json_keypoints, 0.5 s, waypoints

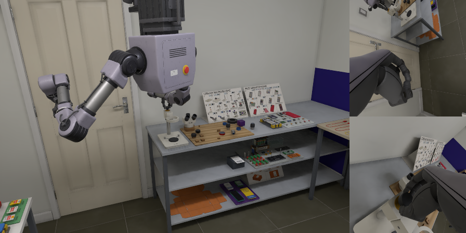R 478 -529 1038, 1 0 -100, -12 -99 0, 28, tips 14 25 124, 22 68 125, 5 68 125, -12 43 56, -28 40 51. L 459 350 1212, 34 25 -90, -10 97 23, 0, tips 15 -40 108, 21 -51 109, 5 -44 68, -12 -41 61, -27 -38 55. Base. Camera -845 940 1639, 61 -72 -33, -77 -63 -5
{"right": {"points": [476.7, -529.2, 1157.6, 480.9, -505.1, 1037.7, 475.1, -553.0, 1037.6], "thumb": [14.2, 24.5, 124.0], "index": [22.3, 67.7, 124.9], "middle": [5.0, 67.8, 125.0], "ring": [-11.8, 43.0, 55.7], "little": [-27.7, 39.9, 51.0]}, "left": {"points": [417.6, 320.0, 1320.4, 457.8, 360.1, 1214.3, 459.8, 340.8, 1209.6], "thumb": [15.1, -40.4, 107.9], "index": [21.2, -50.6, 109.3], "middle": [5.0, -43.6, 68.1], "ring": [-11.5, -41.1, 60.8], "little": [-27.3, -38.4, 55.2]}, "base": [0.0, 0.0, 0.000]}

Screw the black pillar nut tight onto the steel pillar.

{"right": {"points": [476.8, -529.0, 1157.9, 488.6, -517.2, 1037.9, 467.3, -542.5, 1037.9], "thumb": [17.3, 45.6, 118.0], "index": [21.4, 57.8, 122.0], "middle": [5.0, 56.9, 121.2], "ring": [-11.6, 43.1, 55.7], "little": [-27.5, 40.0, 50.9]}, "left": {"points": [418.0, 320.2, 1320.6, 458.1, 359.8, 1214.1, 460.1, 340.4, 1209.6], "thumb": [15.9, -41.6, 107.3], "index": [21.1, -49.4, 108.5], "middle": [5.0, -43.5, 68.6], "ring": [-11.4, -41.2, 61.3], "little": [-27.1, -38.5, 55.1]}, "base": [-0.6, 0.5, -0.001]}
